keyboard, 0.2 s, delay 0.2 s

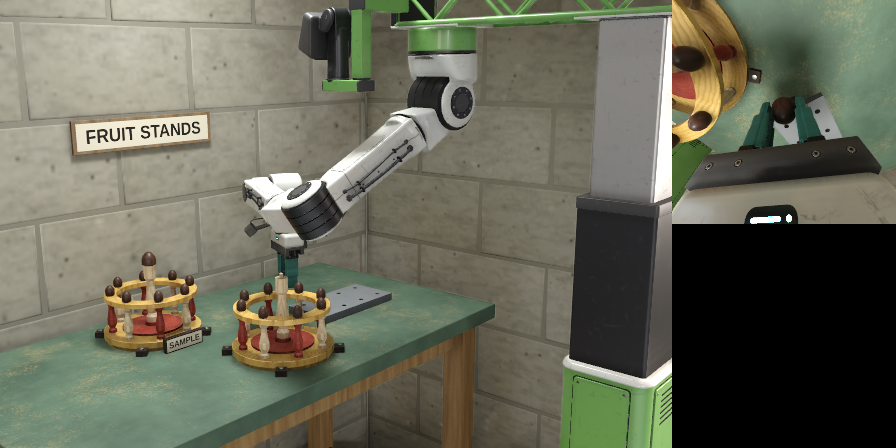R -123 514 1747, 0 100 0, -43 -1 90, 32. Base. Camera 625, 0 21 98, 100 1 0

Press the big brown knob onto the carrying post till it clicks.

> a1 r29 s36 x32
